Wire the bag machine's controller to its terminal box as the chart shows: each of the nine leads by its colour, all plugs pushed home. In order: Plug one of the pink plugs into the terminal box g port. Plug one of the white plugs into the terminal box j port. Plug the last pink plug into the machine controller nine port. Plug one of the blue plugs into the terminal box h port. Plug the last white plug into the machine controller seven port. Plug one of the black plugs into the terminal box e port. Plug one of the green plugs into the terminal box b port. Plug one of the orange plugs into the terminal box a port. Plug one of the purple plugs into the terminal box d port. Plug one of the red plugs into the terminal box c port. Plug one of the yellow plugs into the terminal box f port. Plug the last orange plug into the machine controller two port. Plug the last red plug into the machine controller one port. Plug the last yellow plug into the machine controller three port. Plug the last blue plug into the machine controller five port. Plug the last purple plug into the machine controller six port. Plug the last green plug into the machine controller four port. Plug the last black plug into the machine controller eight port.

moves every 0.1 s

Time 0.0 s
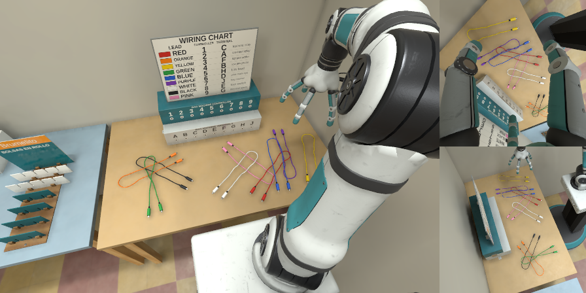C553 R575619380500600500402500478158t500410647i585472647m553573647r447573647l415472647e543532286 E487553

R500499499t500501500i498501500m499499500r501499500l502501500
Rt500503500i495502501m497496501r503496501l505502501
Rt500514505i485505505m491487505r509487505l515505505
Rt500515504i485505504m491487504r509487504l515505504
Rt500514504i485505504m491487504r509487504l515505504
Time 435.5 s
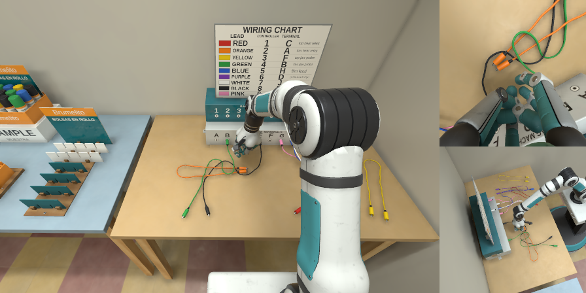C545 R527663399490600503492497600020t500524607i520493647m512517647r504491627l523509581e541550309 E500545

R510501498499476497500r507493489
R507501498500483497500
R504500499500490498500
hold
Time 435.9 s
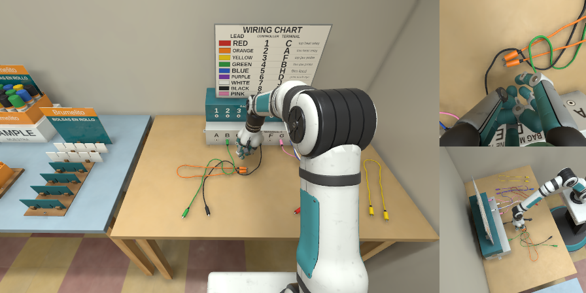C545 R529664399493600500470498595020t500524608i520493647m512517647r504491627l523509581e541551311 E500545

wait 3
Rr507493488
hold
Rr507493488
Rt500504492
hold
Rt500504493
hold
hold
Ri494502500m496494500
hold
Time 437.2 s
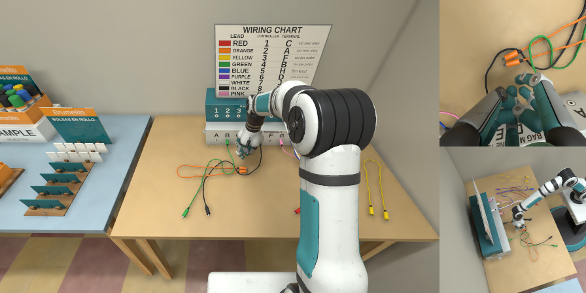C545 R529664399493600500470498595019t500523609i519494647m511516647r504491626l523509580e541551311 E500545

Ri494502500
Ri495502499m498496499
Rt500504492
Rt500504493
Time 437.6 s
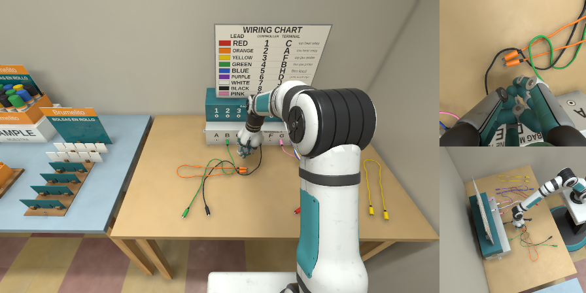C545 R529664399493600500470498595015t500524608i512496647m508510647r504491627l523509581e541551311 E500545

hold
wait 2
R500505492500501502500t500504492r507493489
R500511486500502503500
R500514482500502504500
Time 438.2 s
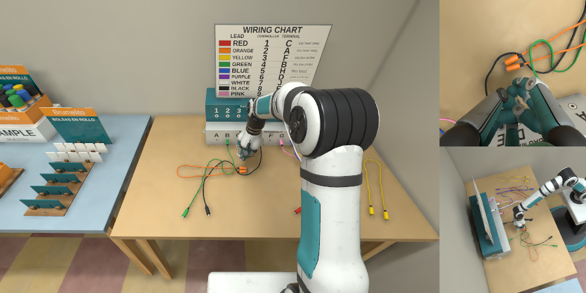C545 R529666396491600500472497596015t500524607i512496647m508510647r504492627l523509581e542550310 E500545

R500516483501501503500
R500515489501501502500t500504493
R500512496500500501500r507493489
R501508499
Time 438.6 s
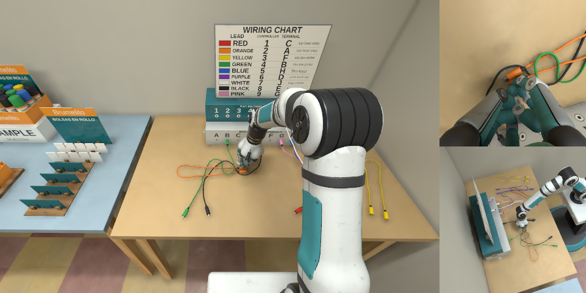C545 R528673392488599501473496596015t500524607i512496647m508510647r504492627l523509581e542550310 E500545

R501505499t500504492
R501503499t500504492
R501503499
Rm500499500
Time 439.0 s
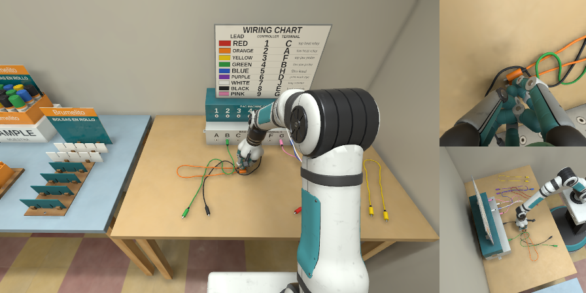C545 R528674392488599501473496596015t500524607i511496646m507510647r504491627l523509581e542550311 E500545

Rt500504493
Ri500501501m500499500
hold
Rt500504492
R502502499t500504492i501502502
R502501500
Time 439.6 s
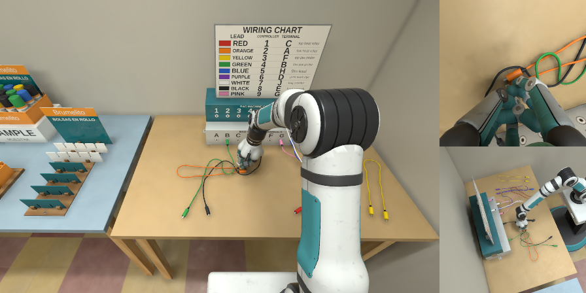C545 R528674392487599501473496596014t500524607i511496647m507510647r504491627l523509581e542550311 E500545

R502501502i501500500
R501501504t500504493i501499499m500499500
R501501505i504497500
R501501506i503497500
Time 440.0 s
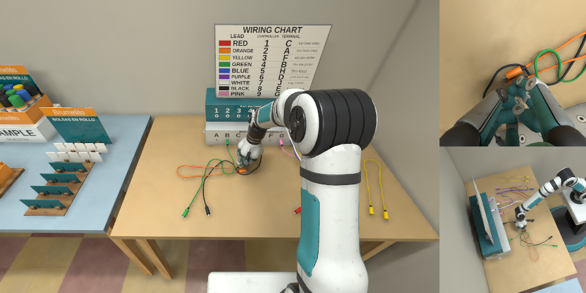C545 R528674394488599501473496596014t500524607i511496646m507510647r504491627l523509581e542551312 E500545

R502501506t500504492i503497501
R501500505t500504492
R501500502i502500502
Ri498503501
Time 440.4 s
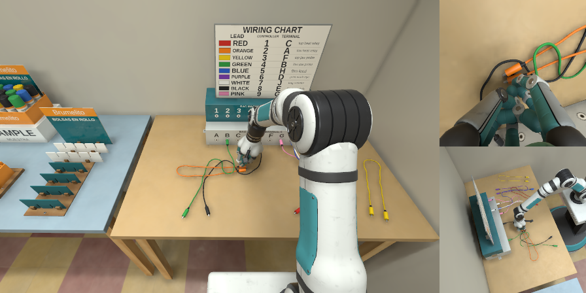C545 R528674396488599501473496596014t500524607i512494646m507510647r504491627l523509581e542552313 E500545

Rt500504493i495506499
R501501499i495506499
Ri496506499
Rt500504492i499503501
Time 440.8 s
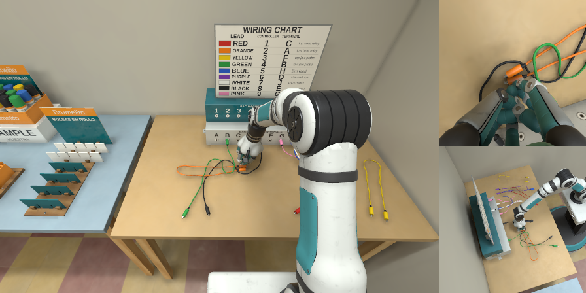C545 R528674396488599501473496596015t500524606i509500646m506512648r504491628l523509581e542553313 E500545

Rt500504492i502499502
Ri506495502
R501501496t500504493i505492501
R500501493i504491501
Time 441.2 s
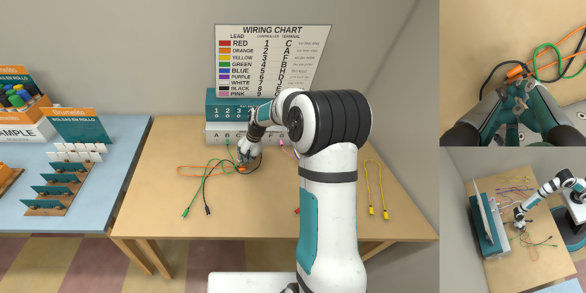C545 R528674396488599501473496596015t500523607i509498646m506512648r505491627l523509581e542552313 E500545

R500501490t500505493i505491501
R500501488i506494502
R500501489t500504492i507498503
R500501491i505504503
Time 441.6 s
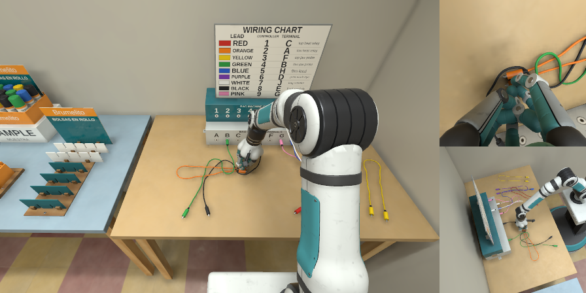C545 R528674392488599501473496596014t500524607i514490647m507510647r504492628l523509581e542551311 E500545

R500499494i500510501
Rt500504492i497512499m500500499
R501500498t500504493i497512499m501498499
Ri495511497m503496498
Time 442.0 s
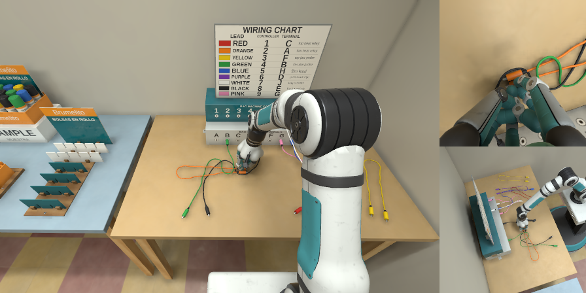C545 R528674391488599501473496596016t500523608i514497648m506513647r505491627l523509581e542550310 E500545

R501501500i492510495m504492497
Rt500504492i490507493m505489496
Rt500504492i492501495
Ri494497496m502496500
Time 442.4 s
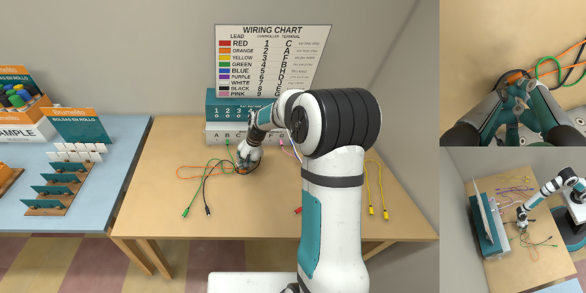C545 R528674391488599501473496596014t500524607i512500647m507510645r505491627l523509581e542550310 E500545

Ri497497498m501499501
Rt500504493i500499500
Ri502501501m501503503
Rm501504503
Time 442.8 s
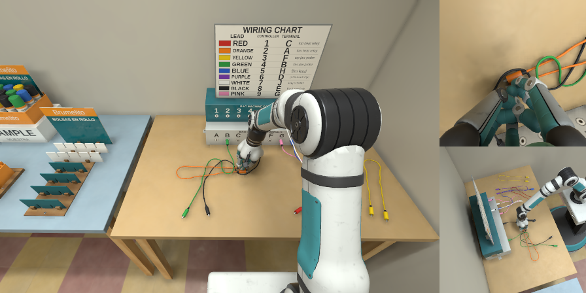C545 R528674391488599501473496596013t500524606i510495646m507508646r504491627l523509581e542550310 E500545

Rt500504492
Rt500504492m502505504
Rm503506503
Rt500504493m503507504
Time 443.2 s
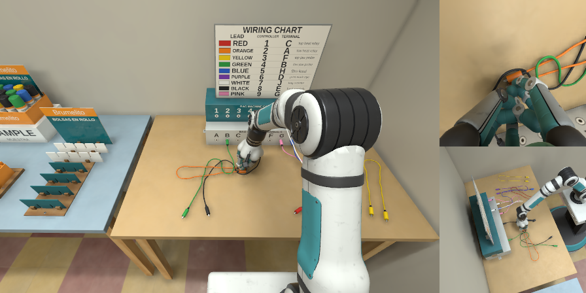C545 R528674391488599501473496596014t500524607i511496647m506509647r505491627l523509581e542550310 E500545

Rm504508503
Rm505508503
Rm506506502
Rt500504492m507505502
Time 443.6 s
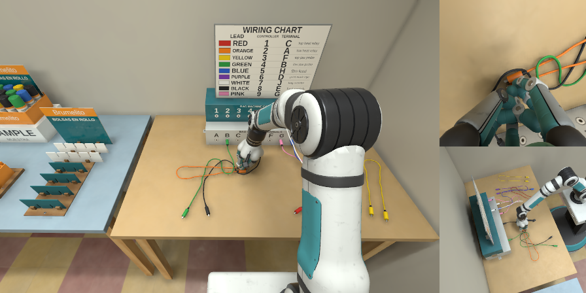C545 R528674391488599501473496596015t500524606i511497647m506511647r504491627l523509581e542550310 E500545

Rt500504492i500499500m507503503
Rm507501502
Rt500504493i500497501m503498502
Rm500495500
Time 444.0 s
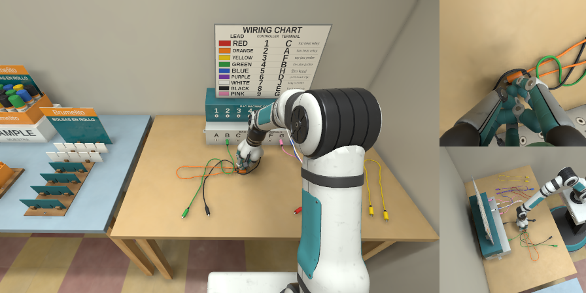C545 R528674391488599501473496596016t500524607i511496646m510511647r505491627l523509581e542550310 E500545

Rt500504493i501498501m496494499
Rm494496499
Rt500504492i502500501m492498498
Ri503503501m491501498
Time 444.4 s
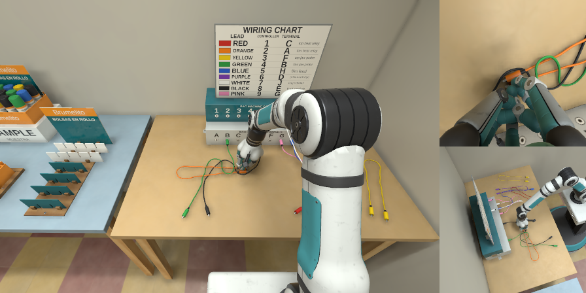C545 R528674391488599501473496596013t500524606i511494647m507507647r505491627l523509581e542550310 E500545

Ri502503500m492503498
Ri500502499m496506499
Rt500504493i499501499m502507501
R503500499i499500500m506505502
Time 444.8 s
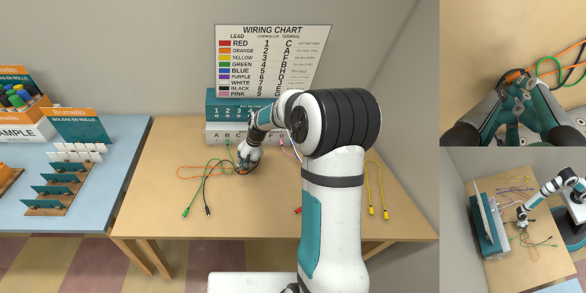C545 R528674391488599501473496596012t500524607i512497647m500509644r505491627l523509581e542550310 E500545

R505500499m513503504
R507500499t500504492m516504506
R509500500m515502505
R510500500m511499503
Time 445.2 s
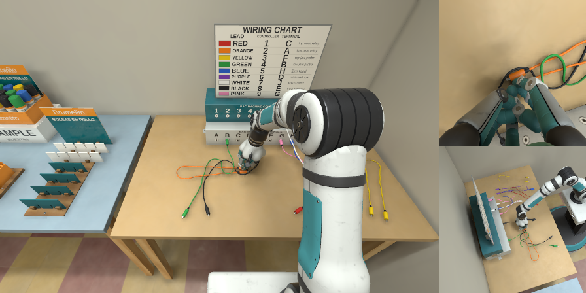C545 R530674391488599501473496596017t500524606i512496647m512510647r505491627l523509581e543550310 E500545

R510501499t500504493m504498502
R508501499m495498500
R505502499t500504493i499501499m487500499
hold
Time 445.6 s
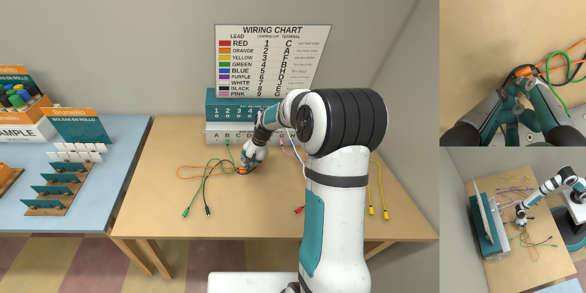C545 R533674391487599501473496596019t500524606i511496647m516510649r505491627l523509581e544550310 E500545

Rt500504492m489501499
Ri501500500
hold
R501498499
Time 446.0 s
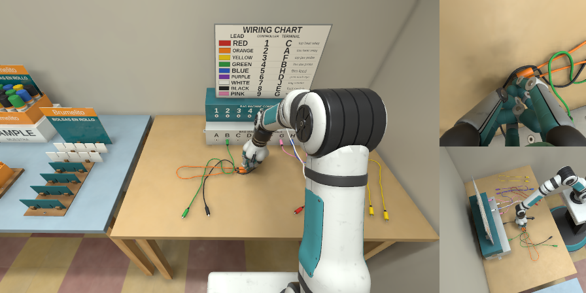C545 R533675391488599501473496596014t500524607i511496646m505511648r505491627l523509581e544550310 E500545

R501498499t500504493
hold
Rm499500500
hold
Rt500504492
R500498499
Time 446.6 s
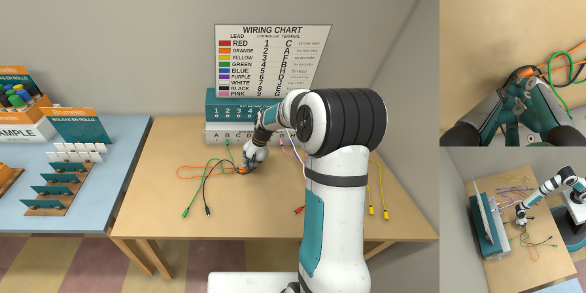C545 R533674391488599501473496596014t500524606i512496646m504511648r505491627l523509581e544550310 E500545

R496493500500500499500
R491488502500501498500t500504493
R483490505500501496500
R478495507500500495500t500504493
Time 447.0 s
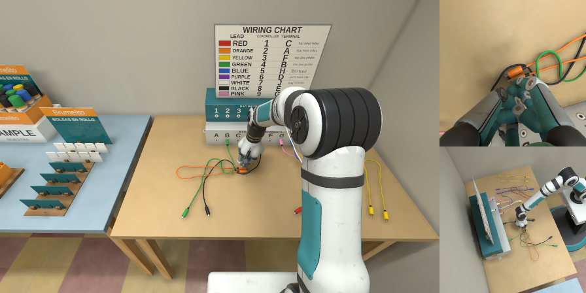C545 R528671393493600500473498596014t500524607i512496646m504511648r505491627l523509581e541549309 E500545

R480498507500500496500
R486499505500501497500t500504492
R494499502
hold
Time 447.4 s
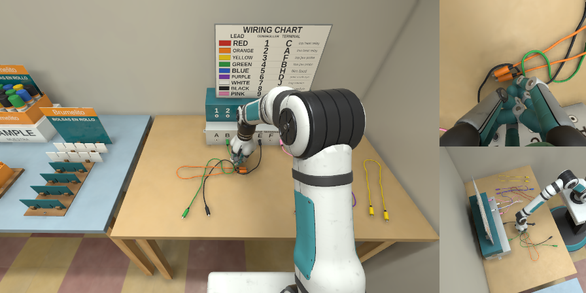C545 R523671395496600500474499597014t500524607i512496646m504511648r505491627l523509581e538551311 E500545

Rt500504493
hold
Rt500504493
hold
Rt500504492
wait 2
R497502495500498500500t500504493
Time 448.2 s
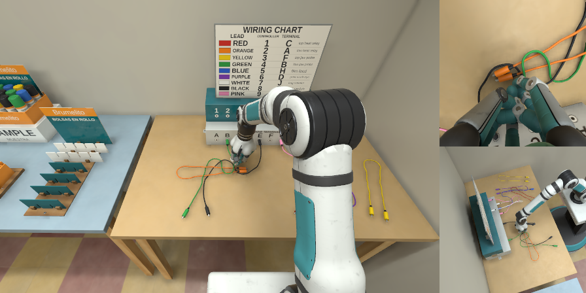C545 R523671395496600500474499597014t500524607i512496646m504511648r505491627l523509581e538551311 E500545

R494505491500496500500
R496506492t500504493
R499506495
R501505498t500504492
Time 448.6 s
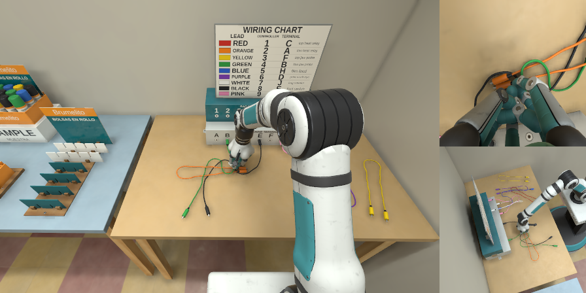C545 R521674392496600500471499596014t500524606i512496646m504511648r505492627l523509581e537551311 E500545

R502503499
R505501499
R507500499t500504493
R511499500
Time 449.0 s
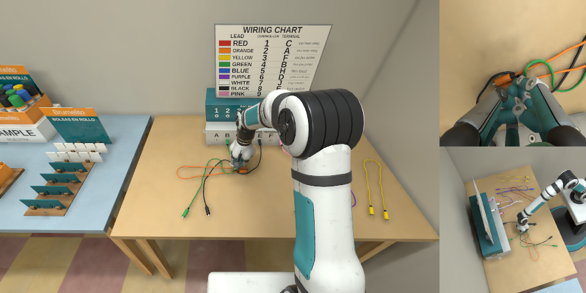C545 R522675392496600500471499596014t500524607i512496646m504511648r505491627l523509581e538551311 E500545

R514499500t500504493
R515499500
R515499500t500504492m498500499
R514499501m495500499
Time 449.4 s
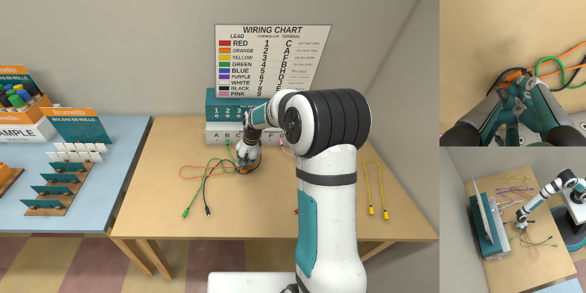C545 R529675393496600500471499596014t500524606i512496646m503511648r505491627l523509581e540551311 E500545

R512500500m494500498
R507500500t500504493i499500501m495499499
R503499499
Rt500504493i498500501m498499500
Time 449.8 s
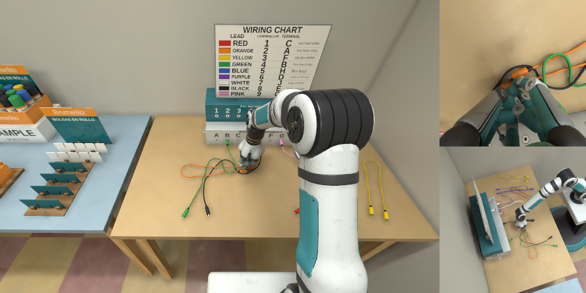C545 R531675393496600500471499596014t500524607i512496647m498511647r505491627l523509581e541551311 E500545

Ri498500500
Rt500504492i498500499
Ri499499498
Ri502498499
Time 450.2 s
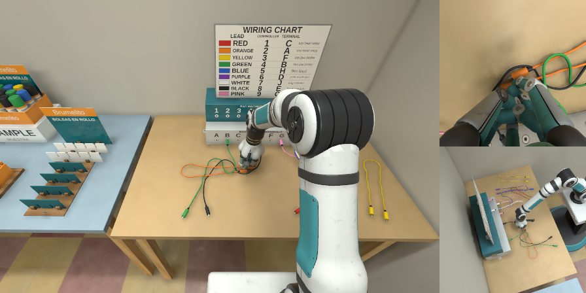C545 R531675393496600500471499596014t500524607i510496646m497511647r505491627l523509581e541551311 E500545

R501499500t500504493i504498500
R505493502500500501500i503499500
R510487504500501502500t500504493i501500500
R515488505500502503500i499501500
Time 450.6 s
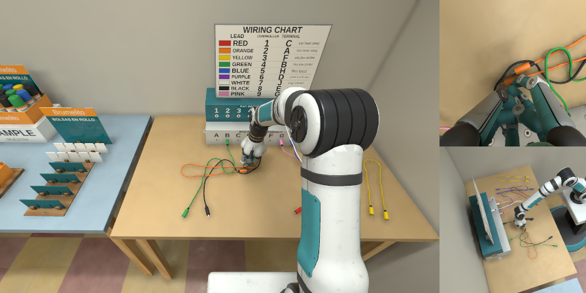C545 R534672394494600500472498596014t500524606i513495646m497511647r505492627l523509581e542551311 E500545

R518493506500503504500t500504492
R513498504
R506499501i499501500
R501499499t500504493
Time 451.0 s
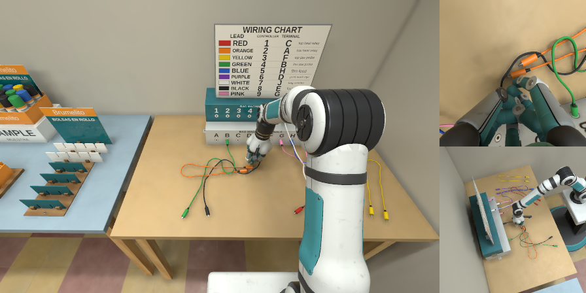C545 R538671396491600500474498596014t500524607i512496647m497510647r505491627l523509581e545551311 E500545

Rt500504493
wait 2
Rt500504492i506498500m510501501
hold
Ri506498500m510501501
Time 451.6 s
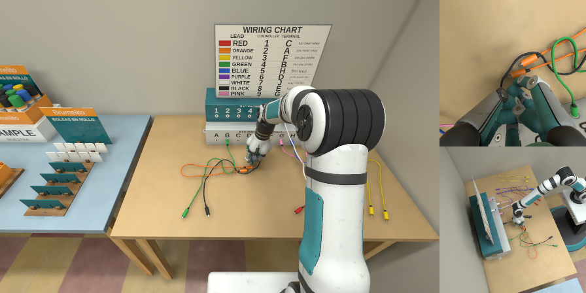C545 R538671396492600500474498596014t500524606i515495646m503510647r505491627l523509581e545551311 E500545

Rt500504493i504498500m506504501
Rt500504493m505505500
Rm504505500
Rm504505500
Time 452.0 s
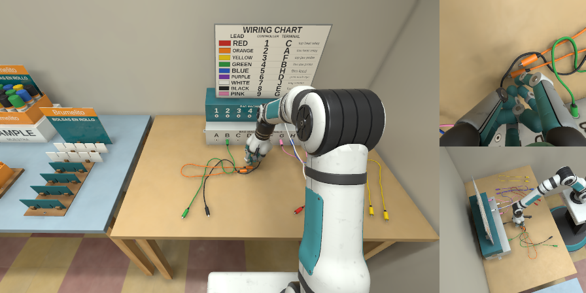C545 R538671396492600500474498596018t500524606i519494646m510514648r505491627l523509581e545551311 E500545

Rt500504492m502502499
hold
hold
R500502494500500496500
